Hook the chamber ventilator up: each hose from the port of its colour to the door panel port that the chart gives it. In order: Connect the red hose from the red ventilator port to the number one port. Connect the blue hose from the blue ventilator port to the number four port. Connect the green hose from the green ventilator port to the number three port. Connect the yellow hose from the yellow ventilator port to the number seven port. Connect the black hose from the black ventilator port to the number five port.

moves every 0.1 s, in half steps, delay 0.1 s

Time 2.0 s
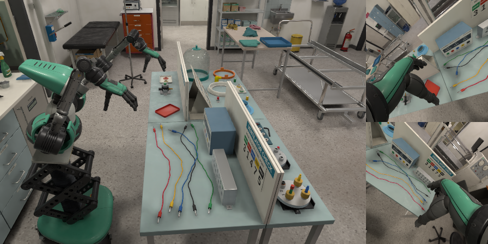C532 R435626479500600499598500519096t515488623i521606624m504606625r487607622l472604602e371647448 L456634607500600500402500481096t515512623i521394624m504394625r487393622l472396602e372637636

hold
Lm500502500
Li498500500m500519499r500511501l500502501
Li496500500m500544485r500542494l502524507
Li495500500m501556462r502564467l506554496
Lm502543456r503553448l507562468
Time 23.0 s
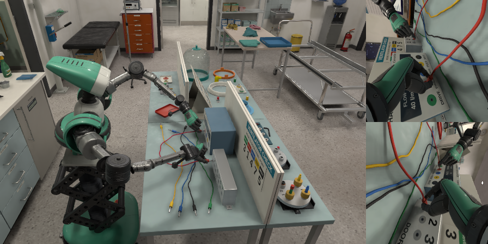C532 R530723510567573513481500598003t515534624i516558626m506545563r490543556l478542551e437670434 L524722580565576505492500600002t516465624i516441626m506455562r489457556l478458551e426644630

R512502501 L510500502
R516502501 L514500502t501487496
R519500502t499514495i502485495 L519500502
R521500501t499517494i503482494 L521500503t501484495i503517494
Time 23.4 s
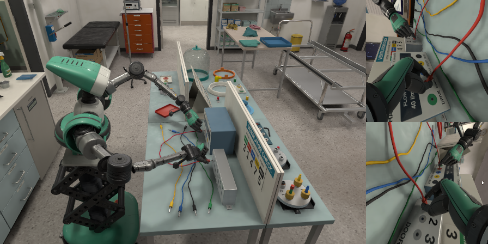C532 R531724510567574513481500598003t516534624i516558625m506545563r490543556l478542551e438671435 L526722580565576505492500600002t516465624i516441626m506455562r489457556l478458551e427644629

R516500501t500520493i504480492 L517500503t501481493i503519492
Rt500522492i505477490 Lt501479492i504522491
Rt499524490i504474488 Lt501476490i505524489
Rt500527488i504472486 Lt501474489i505527488
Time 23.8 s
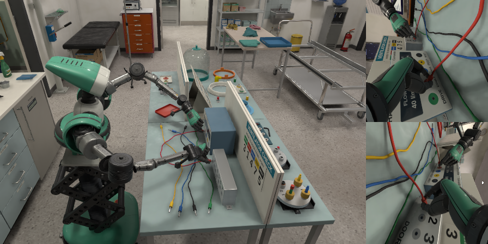C532 R533724510566574513481500598002t517535624i518559626m506545563r490543556l478542551e439671436 L528722580565576505492500600002t517465624i516441626m506455562r489457556l478458551e428646627

Rt501531485i507468483 L508500503t502468485i506532484
R513500499t501535482i507464479 L511502504t503464482i508536480
R517500499t501535482i507463479 L516502506t503464481i507537479e502512504
R522502501t501535482i508463478 L520502506e505516502
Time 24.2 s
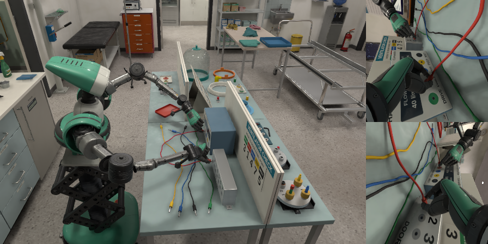C532 R533724510566574513481500598001t517536623i516558626m506545563r490543556l478542551e440671436 L528722580565576505492500600001t517464624i516442626m506455562r489457556l478458551e428646627

R529504502 L528504509e508518498
R536502501e510504511 L535504508e510520493
R536504501e514502516 L535506508e511524490
R531502501 L530504508e511518490
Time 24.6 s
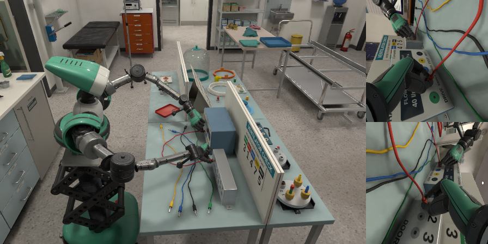C532 R536724510566574513481500598001t517536623i516558626m506545563r490543556l478542551e442672438 L531722581565576505493500600000t517463624i516441626m506455562r489457556l478458551e429649627

R536502501t503535482 L532504507i507538478e511518490
R536504501 L530506508
L530508508
hold
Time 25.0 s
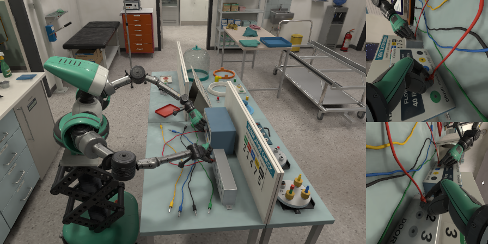C532 R537723510566574513480500598000t522536623i516557625m506545563r490543556l478542551e443672440 L531721581565576504493500600000t519463624i517442626m506455562r489457556l478458551e430651627

hold
R507510501 L507504506
R491508500 L489502501e482484524
R488508499 L487506500
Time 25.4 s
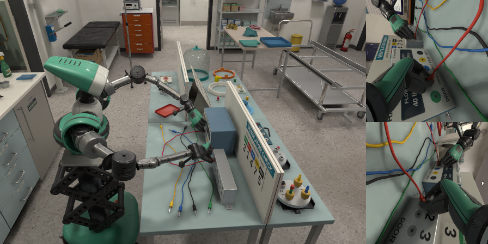C532 R538722510567573513480500598000t523536623i516556625m506545563r490543556l478542551e443671440 L531721581566575505493500600000t517461623i516443625m506455562r490457556l478458551e430650628

L487512501t504478489i506529484
Lt504483492i505524487m500500501r500500501
Lt502505503i500501500m500501512r501503510l501503508
Rt499526488i505472486 Lt502503502i501504499m500501508r501502507l501502505
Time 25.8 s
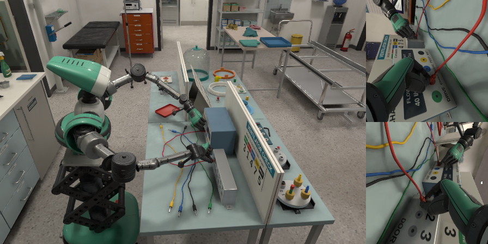C532 R537722510567573513481500598000t522537623i516557625m506545563r490543556l478542551e441671438 L531720581566575505492501600000t514454620i516447625m506455563r489457556l478458551e428649630

Rt500509497i502490497 Lt501505502i500500499
R496508502t501499500i500501500 L499510503t501510502i499494500m500500502r500500502l500500502
Rt501498500 Lt501514502i499490500m500500502
R496506500t501498500i500501500 L497508504t501514502i499489501m500500502
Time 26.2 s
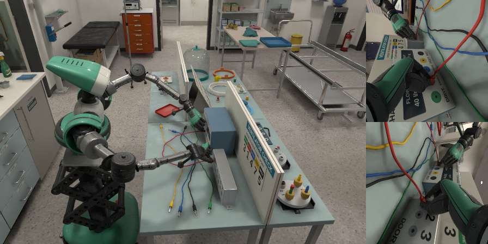C532 R537722510567573513481500598001t521535624i516558626m506545563r490543556l478542551e441671438 L530720580565575505492500600000t514460623i516444625m506456571r490459563l479460557e428649630

R488502499t501499499i500501499 L490500502t501509501i499491501m500500502r500500502l500500502
R481496498500502500500t500496500i500505500m500500502r500499501l500499501 L482492500500498500500t500503500i499496500
R479490492500508500500t496495500i499506499m500501504r500499502 L479490499494492501500i499500500
R482486486500518500500t494495501i499506500m500499506r500498506l500499504 L484488499487486501500i500501500
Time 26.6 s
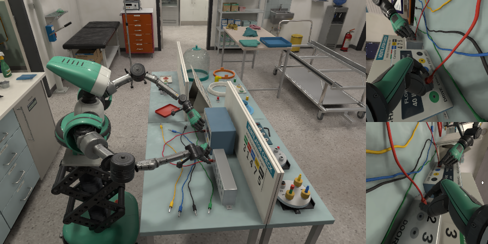C532 R535723510567573513481500598006t522532623i516561625m506545563r490543556l478542551e440671437 L528721581565576505491500600013t515473625i515433626m507456574r490459565l478461559e427648631

R481480478498528501500t495497501m500497506r500499504l501498506 L483484501479476503500
R473474471498534501500i500501500m500498506r501497505 L478478506473466504500
R468474464500538500500t499500500m500500505r500498504l501500503e462466471 L474476506471458505500
R466478461500540500500t499501500r500499503l501500502 L471476505472452506500
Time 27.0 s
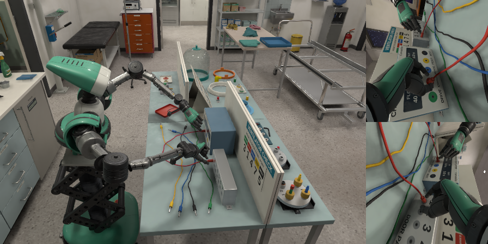C532 R531719505568573500499501600013t516527624i515566625m506543570r490541561l478540556e434666432 L525718581563578505475513596012t515473624i515434626m507456574r490459566l478461560e423645636

R468484460500540500500m500500502r500500502 L470482503474448510500
R469488457500540500500m500500501 L471486505479446512500
R470494455500540500500r500501501l500500501 L470490503486446513500
R472496454500540500500r500501501 L471492505493444512500e495448456
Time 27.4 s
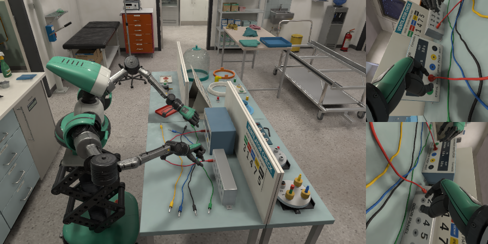C532 R523716496566573482526500596012t515528624i515566625m507543574r490539565l479540558e426664426 L518714582554583512442527576012t515473624i515434626m507456574r490459566l478461560e418638636

R472500454500540500500 L471496505503444512500e502464457
R472500456500538500500l500499501 L469500504512444512500e511482462
R472502456498538501500r500500501 L469502504520446510500e521502466
R472502454498540501500 L470504501526448508500e531518468
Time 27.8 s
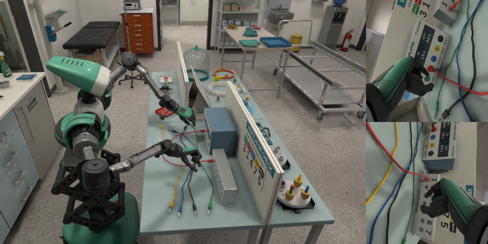C532 R517715486558573465552500585012t515528624i515566625m507543574r490540565l479539559e419667422 L511713584539587530414522547012t515473624i515434626m507456574r490459566l478461560e418630628

R472502454498540501500 L470506501529448506500e541534465
R472500454500538500500 L472504502530448503500e547546463
R472502456499538498500 L472506502528448502500e548558462
R472502456499538498500 L472506502525446501500e548570462
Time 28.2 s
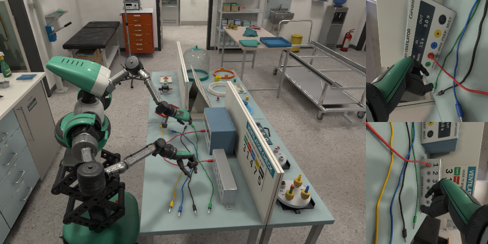C532 R512716477548573451571500570012t515528624i515566625m507543574r490540566l478539560e415669420 L505714586521581554403513518012t515473624i515434626m507456574r490459566l478461560e426636622

R472504454498538501500 L473508504520444500500e541562456
R473502453498540501500 L475506507515442499500e533546449
R475504452498540501500 L476506509511442499500
R475508452498538501500 L474508510505442502500e517526452
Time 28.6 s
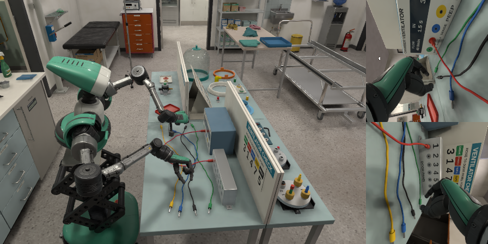C532 R505716465531573439590500545012t515528624i515566625m507543574r490540566l478539560e413670419 L497715588492571569404512476012t515473624i515434626m507456574r490459566l478461560e434647614

R479510450500538500500 L476510514502442504500e514524458
R485512450500538500500 L476512516498442505500
R491520449498538501500 L482520517494442507500
R499520452498538501500 L489520519492442506500e509536478
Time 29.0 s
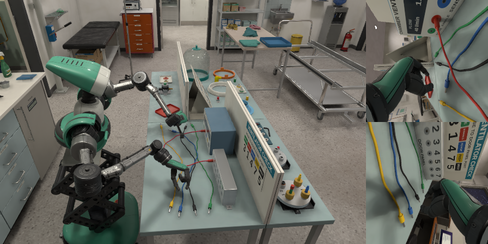C532 R500718456515573433598499522012t515528624i515566625m507543574r490540566l478539560e413670419 L491717590466570563419511443012t515473624i515434626m507456574r490459566l478461560e437654605

R504522456498536501500 L494524520489446505500e508526474
R506520462500534500500 L500522518488450503500e505522473
R504514471500526500500 L501516513492462502500e503516474
R501510484500516500500 L501510506494474501500e500510482
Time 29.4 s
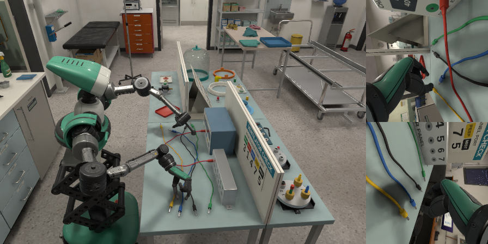C532 R499723445495573431600500492012t515528624i515566625m507543574r490540566l478539560e417669421 L488722593440572535451502413012t515473624i515434626m507456574r490459566l478461560e439660601

R501504493500508500500 Le502504490
L501500502
L498500501500500500500
hold
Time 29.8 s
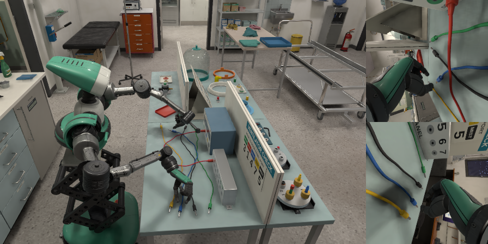C532 R500724442489573432599500484012t515528624i515566625m507543574r490540566l478539560e420668422 L488723593436572526462500407012t515473624i515434626m507456574r490459566l478461560e439661598

L500500500
hold
hold
hold
R495518498500498500500t500499500 L492518502500510500500
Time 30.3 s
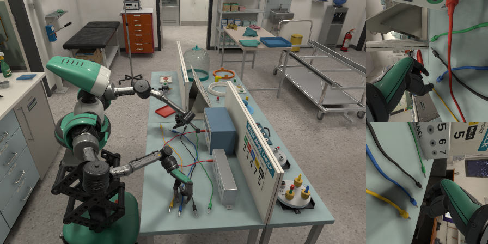C532 R500724443489573432599500484012t515528624i515566625m507543574r490540566l478539560e420668422 L488723594436572526462500407012t515473624i515434626m507456574r490459566l478461560e439661598

R491534495500496500500 L487536500500518500500e499508527
R493540494500496500500 L487542501500518500500e502520528
R496536497 L493538499500512500500
R499528498 L496530502500506500500
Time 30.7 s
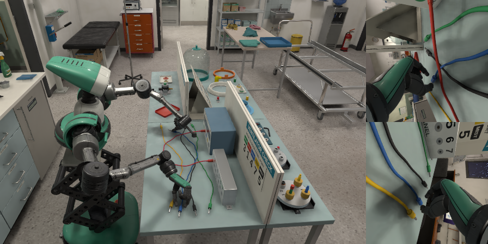C532 R498730442490573432599500486013t515527625i515566625m507543574r490540566l478539560e419670422 L486729594439572532454500411012t515473624i515434626m507456574r490459566l478461560e439663602

R498522501 L498522501
L498512501
R500502500
Lt501501500
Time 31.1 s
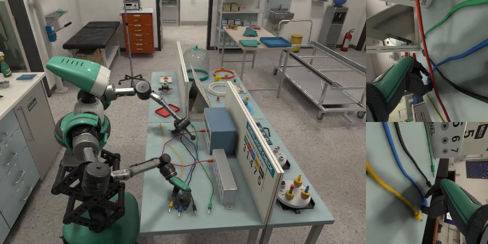C532 R498734442491573432599500486013t515527624i515566625m507543574r490540566l478539560e420670422 L486733594440572534451500413012t514472624i515433626m507456574r490459566l478461560e439666602

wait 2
R501502502t501505500i500497500 L500504500t501496501i501506500
L502502499t501496500
Rt501506500i500497500 Lt501495500i501507500
Rt501506500i500496500 Lt501494500i501508500
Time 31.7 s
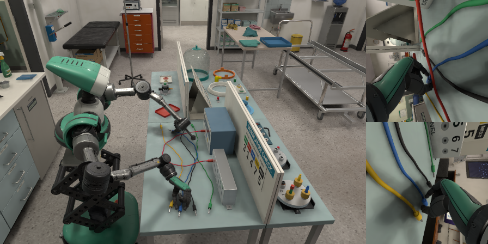C532 R498734442491573432599500486010t514529625i515565625m507543574r490540566l478539560e420670422 L486733594440572534451500413010t514471625i515435626m507456574r490459566l478461560e439666602

Rt501505500i500496500 L499502498i501509499
Rt501505500i500496500 Lt500496500i501510499
Rt501506500i501495500 Lt500499500i501508499
R500500500t501501500i500498500 L499502498t501490497i503514496m500500499r500500499l501500499
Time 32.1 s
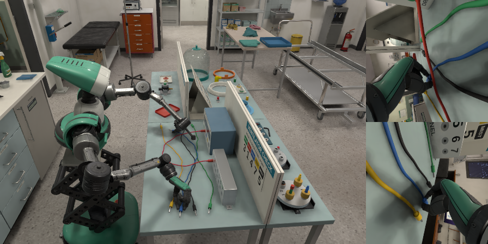C532 R498734442491573432599500487004t514534625i515562626m507543574r490540566l478539560e420670422 L486733594440572534451500413004t515466625i515439627m507456574r490459566l478461560e439666602

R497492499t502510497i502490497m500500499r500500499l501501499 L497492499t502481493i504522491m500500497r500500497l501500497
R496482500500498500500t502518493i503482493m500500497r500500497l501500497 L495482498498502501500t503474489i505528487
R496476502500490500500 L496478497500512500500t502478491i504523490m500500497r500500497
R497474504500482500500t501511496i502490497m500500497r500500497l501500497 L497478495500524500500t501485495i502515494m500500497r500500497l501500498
